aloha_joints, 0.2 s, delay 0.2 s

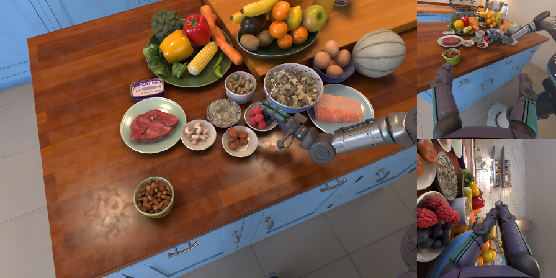R joints 25 92 111 104 -62 57 -34, 359 -449 100, 96 -26 10, -6 13 99, 0, tips 0 11 96, 8 18 104, -8 16 104. L joints 154 0 -22 118 -104 90 128, 308 108 244, 13 -95 -30, -99 -15 5, 83, tips 0 50 96, 8 -49 97, -8 -49 97. Torso joints 417. Camera 299 4 721, 23 -44 -87, -92 -39 -4
[2.681, -0.001, -0.378, 2.053, -1.814, 1.579, 2.229, 1.00, 0.000, 0.050, 0.096, 0.008, -0.049, 0.097, -0.008, -0.049, 0.097, 0.436, 1.606, 1.935, 1.812, -1.079, 0.986, -0.586, 0.00, 0.000, 0.011, 0.096, 0.008, 0.018, 0.104, -0.008, 0.016, 0.104, 0.417]

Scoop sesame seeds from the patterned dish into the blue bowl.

[2.679, -0.001, -0.378, 2.054, -1.814, 1.578, 2.226, 1.00, 0.000, 0.050, 0.096, 0.008, -0.049, 0.097, -0.008, -0.049, 0.097, 0.437, 1.700, 1.934, 1.869, -1.023, 0.926, -0.314, 0.00, 0.000, 0.042, 0.063, 0.008, -0.021, 0.088, -0.008, -0.022, 0.088, 0.418]
